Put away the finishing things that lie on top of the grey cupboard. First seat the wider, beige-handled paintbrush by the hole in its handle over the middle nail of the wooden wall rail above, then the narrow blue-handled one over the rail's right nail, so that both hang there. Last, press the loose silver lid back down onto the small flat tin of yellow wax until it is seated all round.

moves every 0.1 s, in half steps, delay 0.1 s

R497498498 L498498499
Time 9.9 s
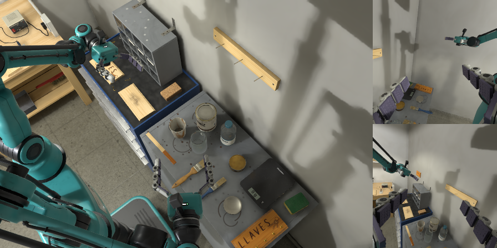C561 R484694330491507599600505508116e398647292 L434713418570507429438459434116e351651388

L497500498
R498506499e503508500 L497506498e500510503
R497514500e503518500 L496514499e502518501
R497526500e503530500 L497526500e502530501
R496536499e500540500 L497536500e502542501
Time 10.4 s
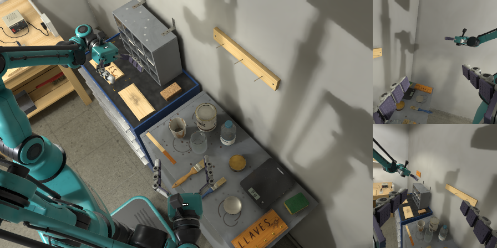C561 R484696330491507599600505508116e398649292 L434715418570507429438459434116e351653388

R497546498e503550500 L497546500e502550501
R497556498e506556499 L497556498e502556504
R497566498e510558497 L497566498e506560509
R498562499e507558498 L497562498e504560508
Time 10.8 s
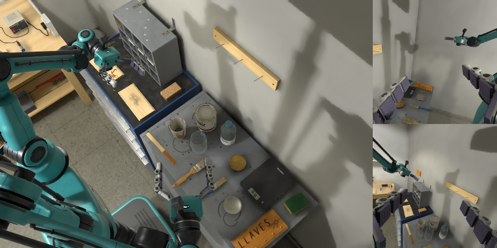C561 R484704330491507599600505508116e399657292 L434722418570507429438459434116e351661388

R498562499e506558499 L498562499e504560508
R497556500e503558500 L498556499e502560504
R496556499e503558500 L497556500e502560504
R496556499e503558500 L496556499e502560504
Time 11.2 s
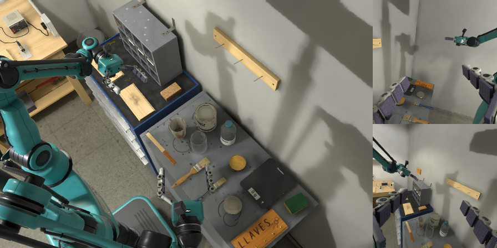C561 R485714330491507599600505508116e399666291 L434733418570507429438459434116e352671389

R497554498e500558500 L496554499e502558501
R497556498e503558500 L497556498e500558503
R498554499e503558500 L498554499e502558501
R498552499e500558500 L498552499e502558501
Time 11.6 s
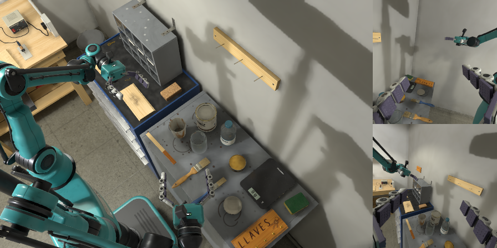C561 R484723330491507599600505508116e399675291 L434742418570507429438459434116e352680389

R497554500e503558500 L498554499e502558501
R496554499e500558500 L498554499e502558501
R496554499e500558500 L497554498e502558501
R497556498e503558500 L496556499e500560503
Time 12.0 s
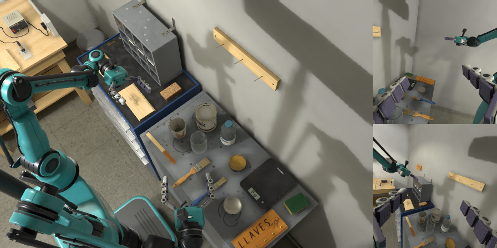C561 R484732330491507599600505508116e399684292 L434750418570507429438459434116e352689389

R498554499e503558500 L496554499e502560501
R498556499e503558500 L497556500e502560504
R498554499e503558500 L498554499e502558501
R498554499e503558500 L498556499e502558504
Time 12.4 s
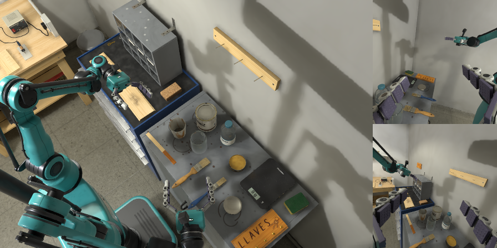C561 R484741330491507599600505508116e399693291 L434759418570507429438459434116e352698389

R497556498e503558500 L498556499e502558501
R497556498e503558500 L498556499e500558503
R496554499e500558500 L498554499e502558501
R497552500e500558500 L497552498e500558500
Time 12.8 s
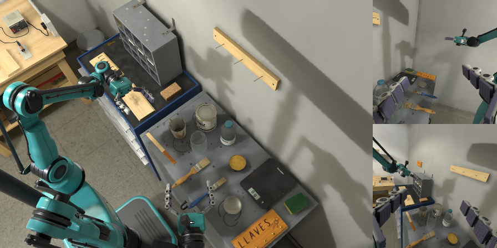C561 R484750330491507599600505508116e399702291 L434769418570507429438459434116e352707389

R497552500e500558500 L497552498e500558500
R498554499e503558500 L496554499e502558501
R497554498e503558500 L497554500e500558503
R498554499e503558500 L497554500e500558503
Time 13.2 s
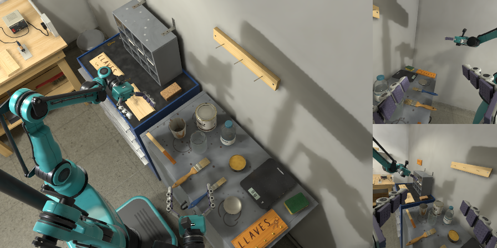C561 R484759330491507599600505508116e399711291 L434777418570507429438459434116e351715389

R498552499e500558500 L498552499e502558501
R498548499e497558500 L498548499e500556497
R496540499e494554501 L498540499e498552493
R496530499e494542501 L498528499e498540496
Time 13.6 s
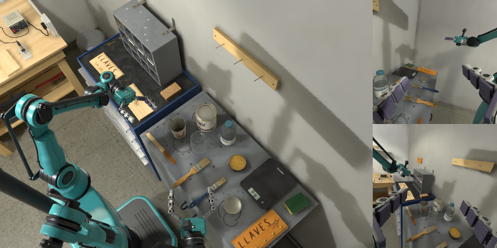C561 R485767330491507599600505508116e399720292 L434786418570507429438459434116e351724388

Re497528500 L498516499e500526497
hold
R498502499
hold
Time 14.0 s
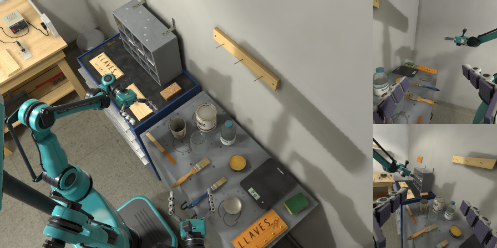C561 R484770330491507599600505508116e398723292 L434789418570507429438459434116e351727388

L496500499
hold
hold
hold
L510514480501498496500
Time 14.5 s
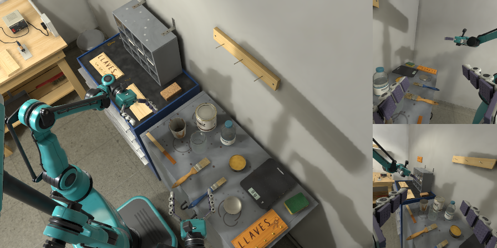C561 R484770330491507599600505508116e398723292 L434789418570507429438459434116e351727388

L526528462502492487500
L543538445505474474500
L556532442507454460500
L567506450507434453500
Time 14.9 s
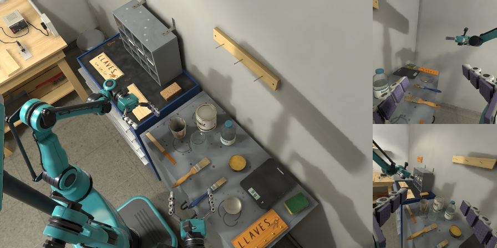C561 R484770330491507599600505508116e398723292 L439793412575502434439464429116e353728388

L579478467504422451496
L602450483499420457500
L624436497493424465487
L644444494488432479500
